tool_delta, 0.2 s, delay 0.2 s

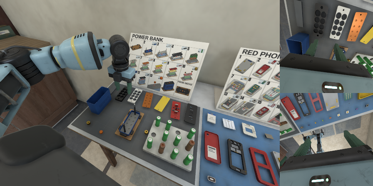R 388 230 -19, 0 100 0, 88 0 -47, 110. L -80 369 420, -1 100 -1, 91 0 -41, 53. Base. Head 28 43. Camera 459, 0 68 73, 100 0 0

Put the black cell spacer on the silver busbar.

R500500500 L548461540501501500500 B500500500
